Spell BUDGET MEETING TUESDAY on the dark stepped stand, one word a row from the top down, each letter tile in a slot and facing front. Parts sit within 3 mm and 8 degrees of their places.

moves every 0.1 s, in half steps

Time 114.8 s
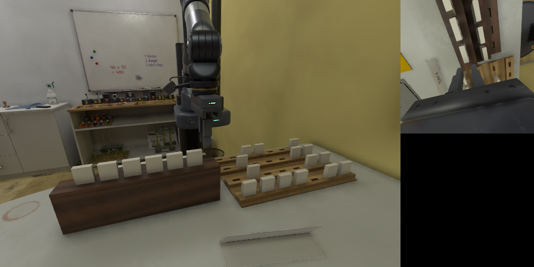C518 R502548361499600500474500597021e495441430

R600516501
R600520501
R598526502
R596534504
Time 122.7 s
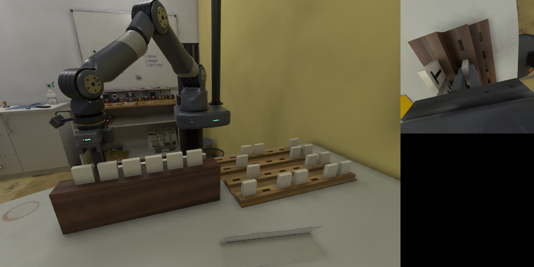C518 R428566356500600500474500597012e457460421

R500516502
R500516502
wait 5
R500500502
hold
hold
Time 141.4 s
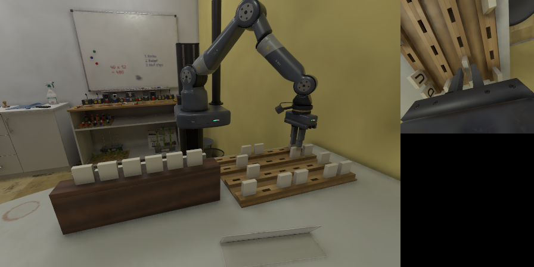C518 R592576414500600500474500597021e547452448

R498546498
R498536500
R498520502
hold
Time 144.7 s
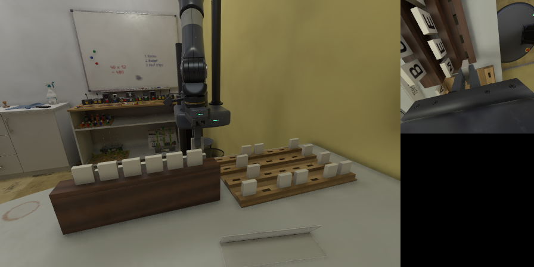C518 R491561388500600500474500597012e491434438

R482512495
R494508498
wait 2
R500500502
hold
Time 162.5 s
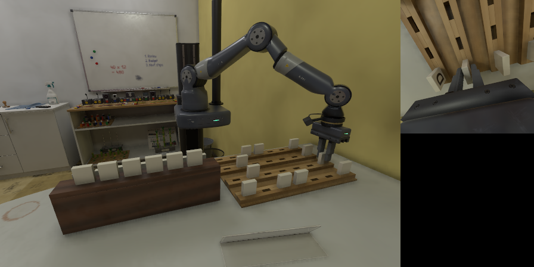C518 R611582399500600500474500597021e556474441

hold
hold
R498498502500500500479
hold
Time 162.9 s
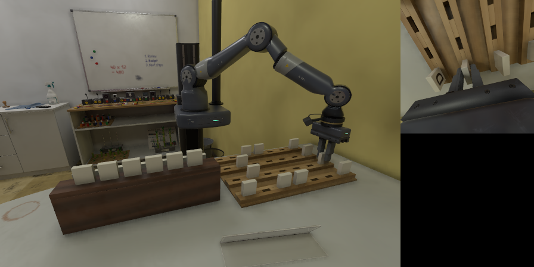C518 R611582400500600500474500597015e556474441

hold
hold
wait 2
R498486500
R498462500
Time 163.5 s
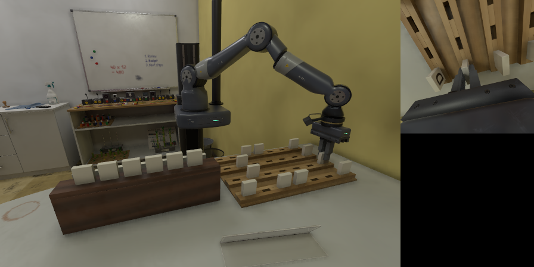C518 R611582400500600500474500597012e556473441

R488436499
R470418498
R445422494
R417438491
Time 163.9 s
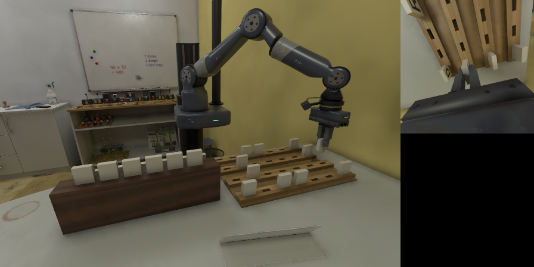C518 R605566399500600500474500597012e550460443

R401462490
R395478487
R395490487
R391494487
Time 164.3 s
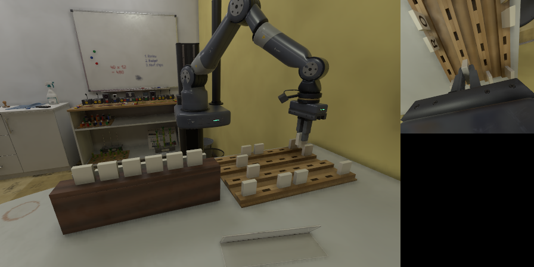C518 R583561396500600500474500597012e537448442

R391494489
R389496487
R393496487
R393496487
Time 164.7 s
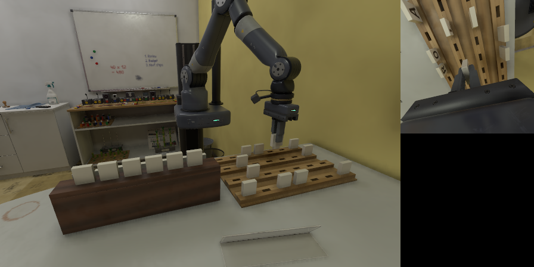C518 R559560393500600500474500597012e525441441

R391496487
R389496487
R393496489
R391496487
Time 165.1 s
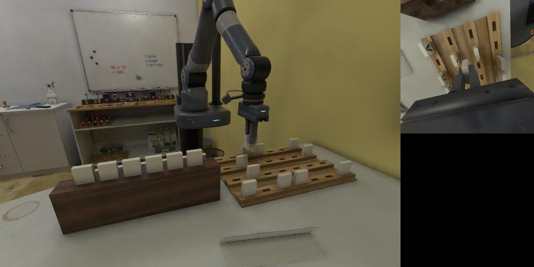C518 R535560390500600500474500597012e512437440

R393498487
R395496487
R395496487
R391498487
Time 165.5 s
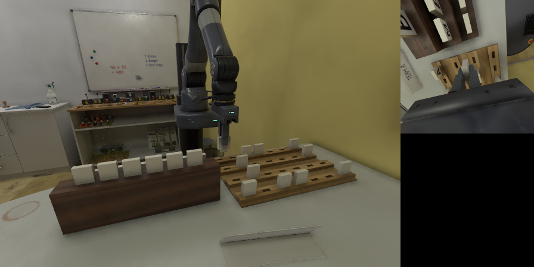C518 R512559387500600500474500597012e500435438

R391498487
R395496487
R393496487
R393496487
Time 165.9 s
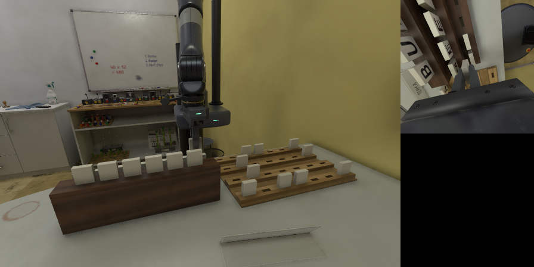C518 R488559384500600500474500597012e488435437

R397498487
R403504488500500500500
R425510491
R449514493
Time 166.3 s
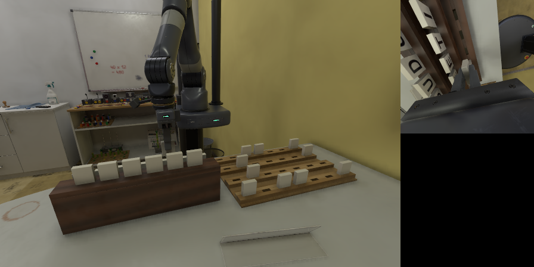C518 R467560381501600500474500597012e478437435

R474514498
R490510499
R498506500
R500502502
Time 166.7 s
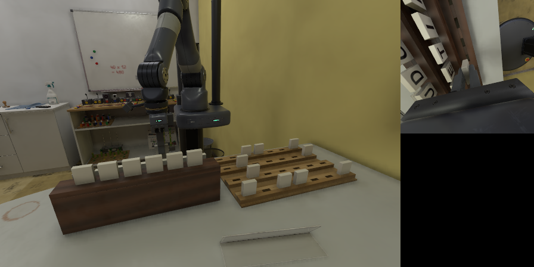C518 R464563380500600500474500597012e476439433

hold
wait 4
R502500502
hold
hold
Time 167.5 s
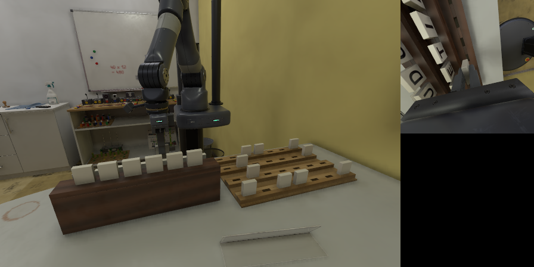C518 R464563380500600500474500597012e476439433

hold
R500524502
R498548502
R498558502
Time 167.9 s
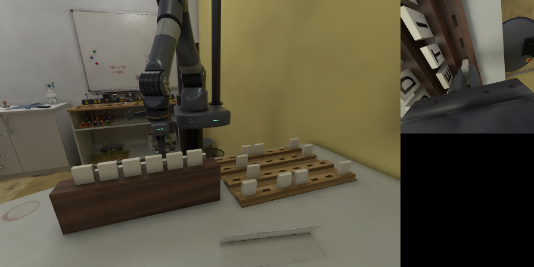C518 R464570381500600500474500597012e475442430

R498552502
R500540502
R500526502
R500518500
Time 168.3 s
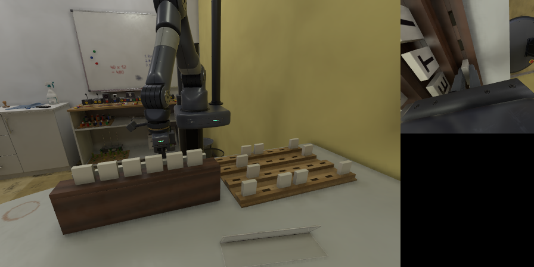C518 R464578381500600500474500597012e474448425

R500516502
R500508500
R500502502
hold
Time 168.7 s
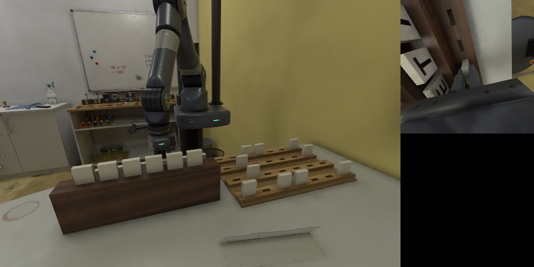C518 R464580380500600500474500597012e473449424

hold
R500500502500500500510
R500500502500500500509
hold
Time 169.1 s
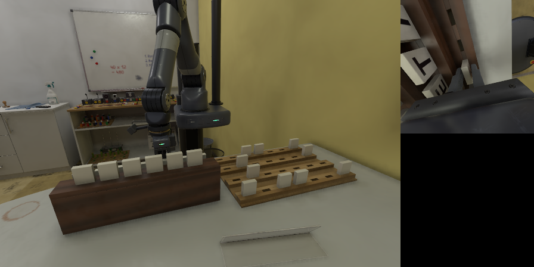C518 R464580381500600500474500597021e474449424

hold
R500486502
R500466502
R510450505
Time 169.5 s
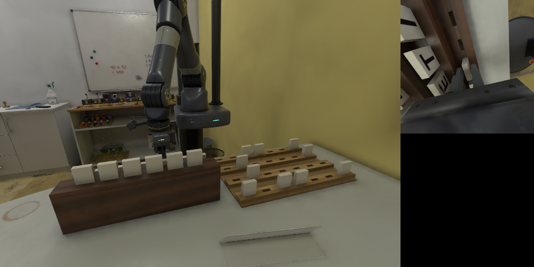C518 R464575381500600500474500597021e474447426

R529444514
R552456527
R575474537
R589490544
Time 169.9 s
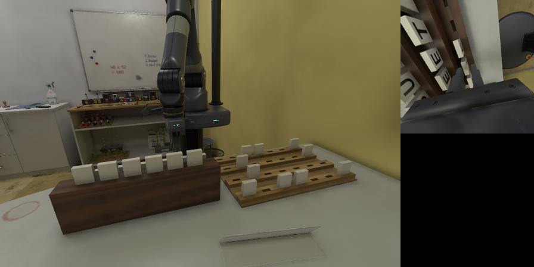C518 R478567387500600500474500597021e481439433

R593498546
R593502546
R593502546
R593500546
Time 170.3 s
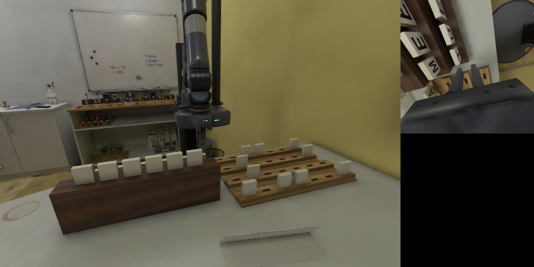C518 R499568397499600499474500597021e493435437

R591502544
R591502544
R593502546
R589500544
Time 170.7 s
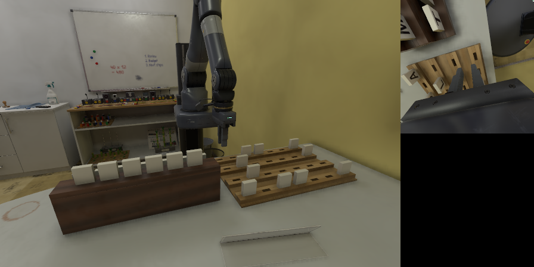C518 R519568406499600499474500597021e505434441

R591502544
R593502544
R593502544
R593502544
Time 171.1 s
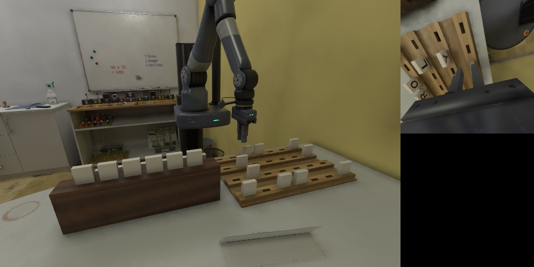C518 R540569416500600499474501597021e518434446

R589502542
R581506539
R564512530
R541516521
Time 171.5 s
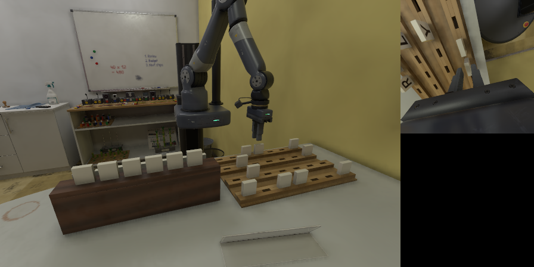C518 R556571424500600500474500597021e528436451

R521516511
R506512504
hold
R498500500
hold
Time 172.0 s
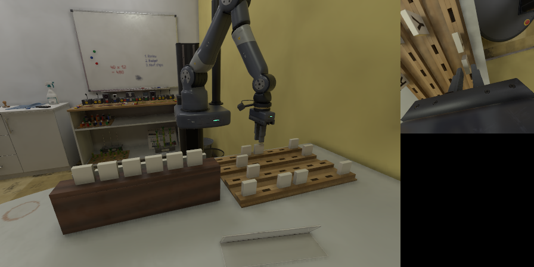C518 R558573425500600500474500597021e531438450

hold
hold
hold
R496498500
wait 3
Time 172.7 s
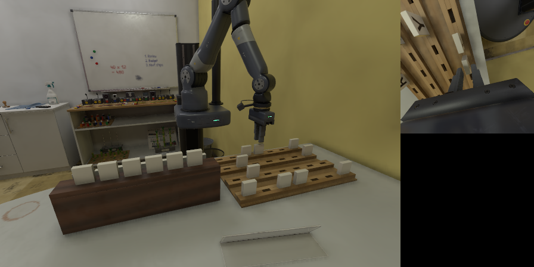C518 R558573425500600500474500597021e531438450

R498520498
R498540496
R500544496
R500536498
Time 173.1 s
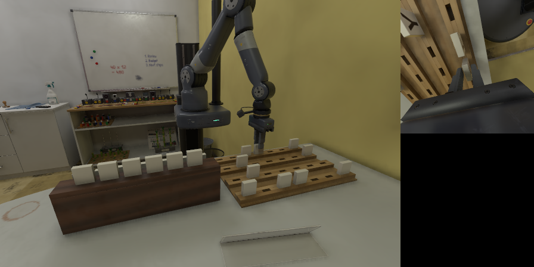C518 R558581424500600500474500597021e535443447

R498520500
hold
hold
hold
R498500500500500500479
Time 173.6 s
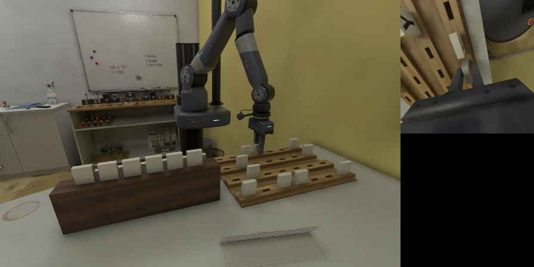C518 R558583424500600500474500597021e536445445

hold
hold
hold
R498486502
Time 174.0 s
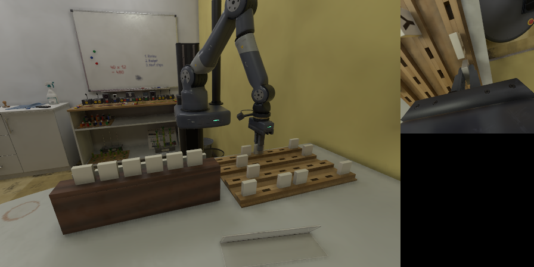C518 R558583424500600500474500597012e536445445

R498464502
R492440499
R481418491
R461416483
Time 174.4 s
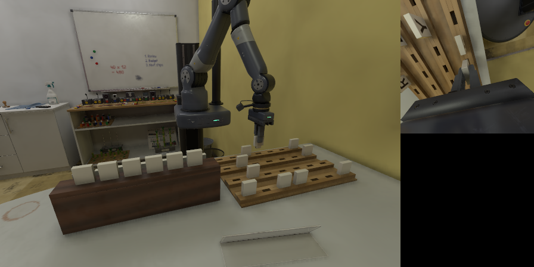C518 R556570423500600500474500597012e529437451

R438428476
R420446467
R409464462
R405478458
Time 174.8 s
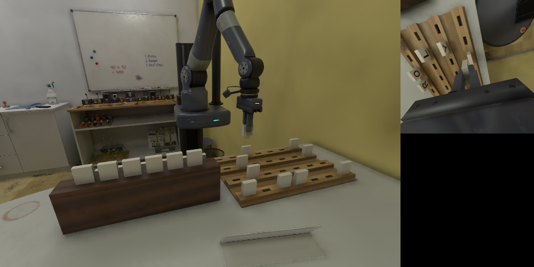C518 R540558416501600500474500597012e514428454

R405488458
R403496458
R405500458
R403502458
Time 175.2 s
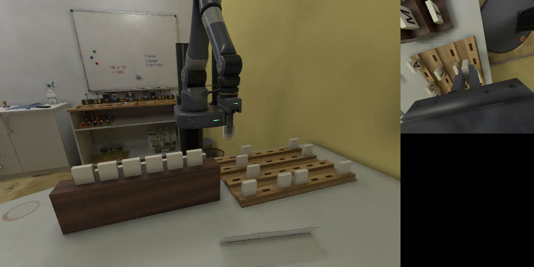C518 R519557407501600500474500597012e503427451

R403504458
R403504458
R403504456
R405502456
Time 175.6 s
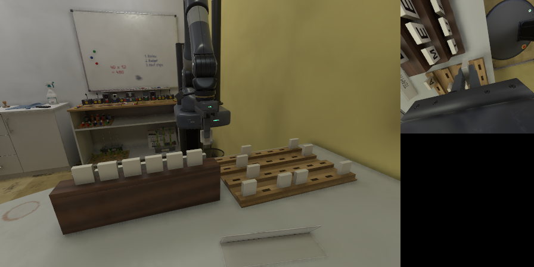C518 R498557398500600500474500597012e493429446

R403504456
R403504458
R405504458
R405502458
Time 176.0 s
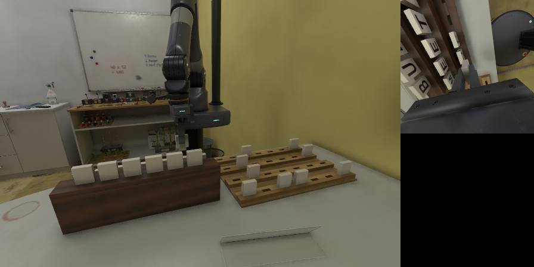C518 R477558388500600500474500597012e483433440

R405502458
R411504460
R417508463
R434512472
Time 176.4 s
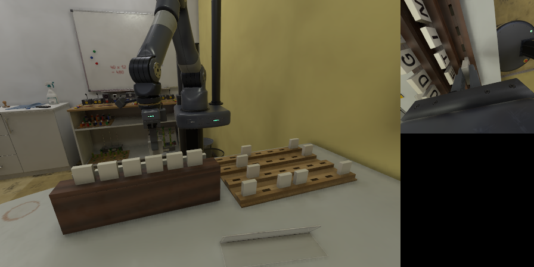C518 R457559379500600500474500597012e472439435

R459516483
R479514491
R492512497
R498506500
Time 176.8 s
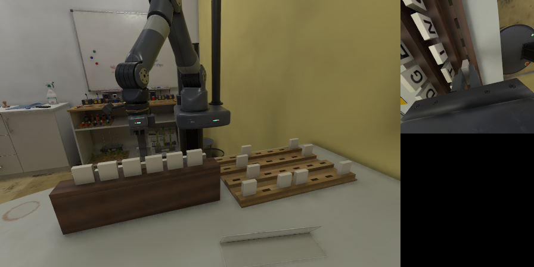C518 R451563377500600500474500597012e469442432

hold
hold
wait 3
R502498502
hold
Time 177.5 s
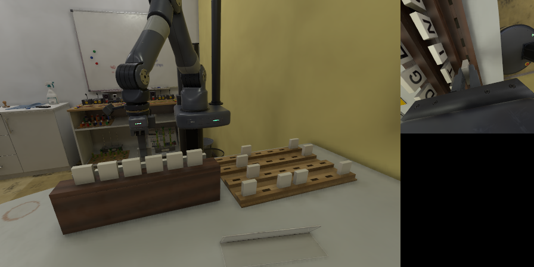C518 R451563377500600500474500597012e469442432

hold
hold
R500524502500502500500
R500548504
R498556502
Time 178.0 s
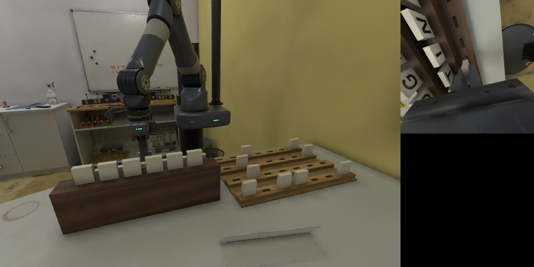C518 R451568377500600500475500597012e468445429

R498552502
R500538502
R500526502
R500518502
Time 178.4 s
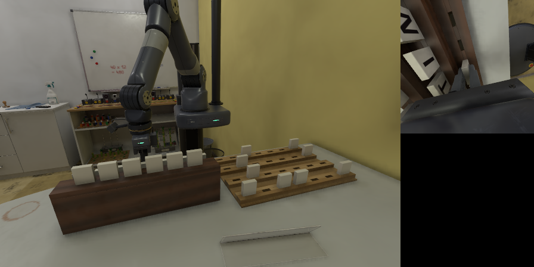C518 R451578377500600500475500597012e466451424

R500514502
R500508502
hold
hold
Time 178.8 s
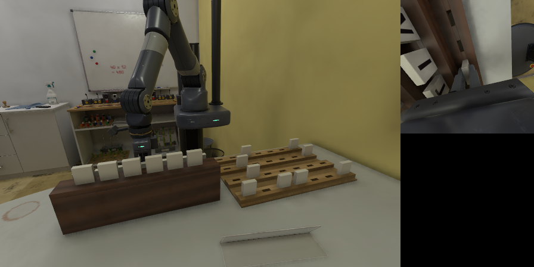C518 R451580377500600500475500597012e466452424

R500500502500500500510
R500500502500500500509
hold
hold
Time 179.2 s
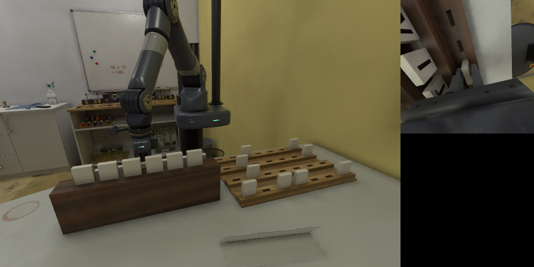C518 R451580377500600500475500597021e466452423

R500486500
R500462500
R510436501
R524414502
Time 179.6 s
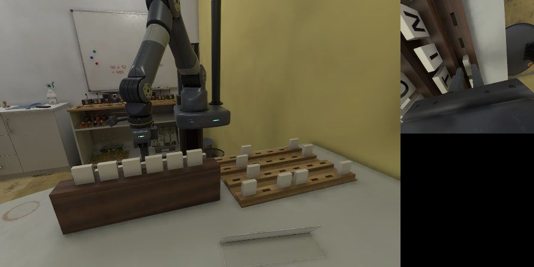C518 R452570377500600500475500597021e468447427

R546416503
R572434503
R594456504
R604474503
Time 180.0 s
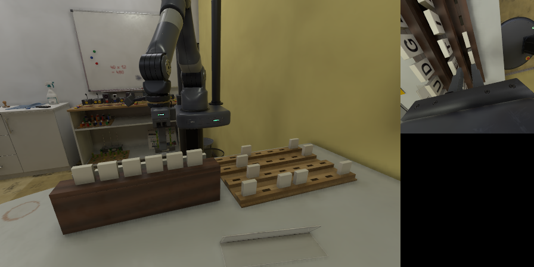C518 R469557377499600500475500597021e478438435

R609488505
R605498505
R607504505
R608508503
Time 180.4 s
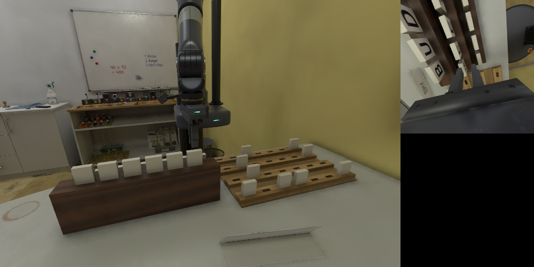C518 R493557378499600500475500597021e490436436

R606510503
R606510503
R608510503
R606512503
